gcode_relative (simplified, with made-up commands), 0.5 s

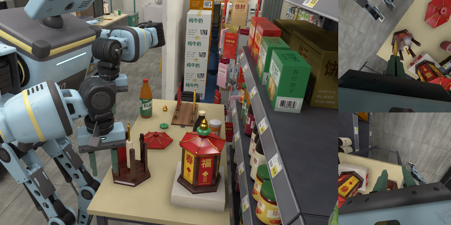R 468 -332 241, 0 0 -100, -80 -60 0, 39. L 355 -87 278, 0 -1 -100, 82 58 0, 2. Base. Camera 810 -840 701, -28 85 -44, 95 32 2

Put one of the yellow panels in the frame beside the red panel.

T2 G91 G1 X-0.4 Y-0.2 Z-58.2 A0.0 B0.0 C0.0 S0.0
